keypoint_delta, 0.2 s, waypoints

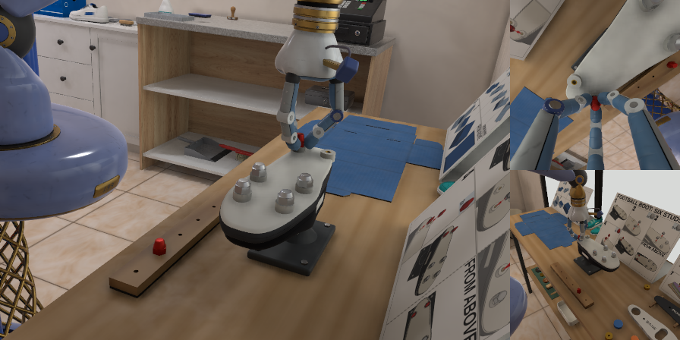R 81 207 635, -1 100 0, -99 -1 13, 11, tips 0 -14 146, 13 6 146, -10 8 146. Base. Camera 356, 3 38 92, 100 -8 0

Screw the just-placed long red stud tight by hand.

R500499499488501500512501502t500515492i480493489m515485489 B500500500
